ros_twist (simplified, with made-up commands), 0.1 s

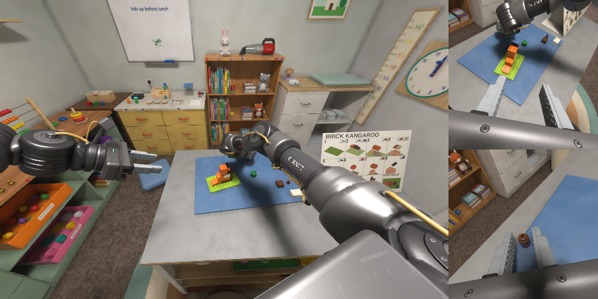R 709 -466 811, 37 -75 -54, -90 -44 0, 26. L 502 35 1095, 12 -81 -57, -99 -16 1, 50. Base. Camera 129 -33 1411, 71 -30 -64, -39 -92 0

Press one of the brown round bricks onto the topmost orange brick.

right_twist: {linear: {x: 0.000, y: 0.000, z: 0.000}, angular: {x: 0.00, y: 0.00, z: 0.00}}
right_gripper: {position: 0.007}
left_twist: {linear: {x: 0.000, y: 0.000, z: 0.000}, angular: {x: 0.00, y: 0.00, z: 0.00}}
left_gripper: {position: 0.050}
cmd_vel: {linear: {x: 0.000, y: 0.000}, angular: {z: 0.00}}
